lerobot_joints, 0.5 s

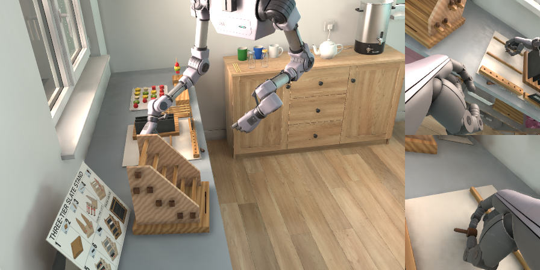R joints -3 8 71 31 -36 -11, 409 -280 23, -5 26 -96, 100 -1 -5, 3, tips 16 33 108, 22 58 110, 5 43 69, -12 41 60, -27 39 55. L joints -40 1 126 45 -71 10, 173 103 199, -35 -74 -58, -91 13 39, 11, tips 15 -28 108, 22 -65 109, 5 -44 74, -11 -40 66, -27 -38 59. Torso joints 678. Base. Camera 1429 1148 1083, -60 -62 -50, -69 72 -6
{"right_j1.pos": -3.3, "right_j2.pos": 7.7, "right_j3.pos": 71.3, "right_j4.pos": 31.1, "right_j5.pos": -35.8, "right_j6.pos": -11.4, "right_grip.pos": 3, "right_thumb_x.pos": 15.7, "right_thumb_y.pos": 33.3, "right_thumb_z.pos": 108.0, "right_index_x.pos": 21.9, "right_index_y.pos": 58.4, "right_index_z.pos": 109.7, "right_middle_x.pos": 5.0, "right_middle_y.pos": 43.3, "right_middle_z.pos": 68.7, "right_ring_x.pos": -11.5, "right_ring_y.pos": 41.2, "right_ring_z.pos": 60.4, "right_little_x.pos": -27.4, "right_little_y.pos": 38.9, "right_little_z.pos": 54.7, "left_j1.pos": -40.1, "left_j2.pos": 0.6, "left_j3.pos": 126.1, "left_j4.pos": 44.9, "left_j5.pos": -71.5, "left_j6.pos": 10.3, "left_grip.pos": 11, "left_thumb_x.pos": 15.3, "left_thumb_y.pos": -28.4, "left_thumb_z.pos": 108.5, "left_index_x.pos": 22.5, "left_index_y.pos": -64.5, "left_index_z.pos": 109.1, "left_middle_x.pos": 5.0, "left_middle_y.pos": -43.6, "left_middle_z.pos": 73.8, "left_ring_x.pos": -11.3, "left_ring_y.pos": -39.8, "left_ring_z.pos": 66.0, "left_little_x.pos": -27.1, "left_little_y.pos": -37.7, "left_little_z.pos": 59.2, "t1.pos": 678.0, "forward.pos": 0.0, "left.pos": 0.0, "turn_left.pos": 0.0}

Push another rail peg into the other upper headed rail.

{"right_j1.pos": -8.3, "right_j2.pos": 9.1, "right_j3.pos": 82.2, "right_j4.pos": 33.3, "right_j5.pos": -43.0, "right_j6.pos": 1.6, "right_grip.pos": 0, "right_thumb_x.pos": 16.4, "right_thumb_y.pos": 35.9, "right_thumb_z.pos": 107.1, "right_index_x.pos": 21.9, "right_index_y.pos": 56.2, "right_index_z.pos": 108.5, "right_middle_x.pos": 5.0, "right_middle_y.pos": 43.3, "right_middle_z.pos": 68.9, "right_ring_x.pos": -11.4, "right_ring_y.pos": 41.2, "right_ring_z.pos": 60.7, "right_little_x.pos": -27.2, "right_little_y.pos": 38.5, "right_little_z.pos": 54.9, "left_j1.pos": -40.8, "left_j2.pos": 1.0, "left_j3.pos": 125.2, "left_j4.pos": 46.6, "left_j5.pos": -70.6, "left_j6.pos": 9.9, "left_grip.pos": 11, "left_thumb_x.pos": 15.3, "left_thumb_y.pos": -28.4, "left_thumb_z.pos": 108.5, "left_index_x.pos": 22.0, "left_index_y.pos": -63.9, "left_index_z.pos": 109.1, "left_middle_x.pos": 5.0, "left_middle_y.pos": -43.6, "left_middle_z.pos": 73.7, "left_ring_x.pos": -11.5, "left_ring_y.pos": -39.7, "left_ring_z.pos": 65.3, "left_little_x.pos": -27.3, "left_little_y.pos": -37.3, "left_little_z.pos": 58.5, "t1.pos": 678.0, "forward.pos": 0.0, "left.pos": -0.1, "turn_left.pos": 0.0}
